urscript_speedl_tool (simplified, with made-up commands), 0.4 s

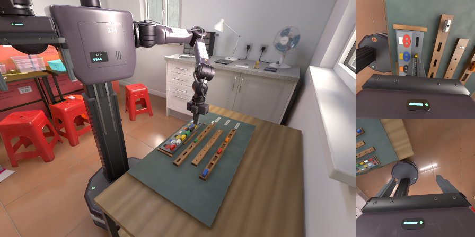R -306 115 354, 0 100 0, -75 0 -66, 110. L 118 475 775, 0 100 0, 83 0 -56, 3. Base. Camera 536, 2 50 86, 100 -3 0

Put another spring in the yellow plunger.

right: speedl(in_tool([0.000, 0.000, 0.000, 0.00, 0.00, 0.00]), a=5)
right: rq_move(0)
left: speedl(in_tool([0.001, 0.001, 0.011, 0.01, 0.00, 0.00]), a=5)
left: rq_move(225)
set_base([0.000, 0.000, 0.000])
